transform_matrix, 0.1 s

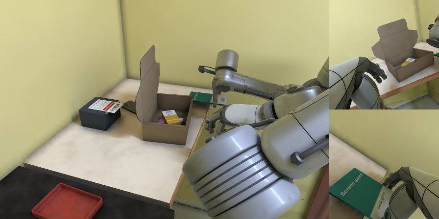R 497 -355 40, 11 -1 -99, 4 -100 1, 80, tips 11 3 134, 26 99 135, 7 99 135, -11 47 60. L 410 17 126, 25 -31 -91, -97 -4 -26, 69, tips 12 -8 134, 26 -93 135, 6 -93 135, -11 -44 71. Base. Camera 378 637 544, 29 -82 -50, -94 -33 -1
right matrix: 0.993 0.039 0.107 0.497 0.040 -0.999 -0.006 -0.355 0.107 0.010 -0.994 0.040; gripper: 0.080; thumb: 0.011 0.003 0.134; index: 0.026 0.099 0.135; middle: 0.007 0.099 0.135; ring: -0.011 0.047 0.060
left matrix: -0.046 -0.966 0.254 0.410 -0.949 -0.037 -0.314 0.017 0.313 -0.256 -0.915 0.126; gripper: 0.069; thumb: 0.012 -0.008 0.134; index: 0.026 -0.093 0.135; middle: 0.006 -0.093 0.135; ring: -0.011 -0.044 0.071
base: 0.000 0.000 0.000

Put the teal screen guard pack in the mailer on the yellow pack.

right matrix: 0.986 0.118 0.115 0.504 0.118 -0.993 0.000 -0.356 0.114 0.013 -0.993 0.068; gripper: 0.066; thumb: 0.011 0.013 0.134; index: 0.025 0.095 0.136; middle: 0.007 0.094 0.135
left matrix: -0.046 -0.966 0.254 0.410 -0.949 -0.037 -0.314 0.017 0.313 -0.255 -0.915 0.126; thumb: 0.012 -0.008 0.133; ring: -0.011 -0.044 0.070
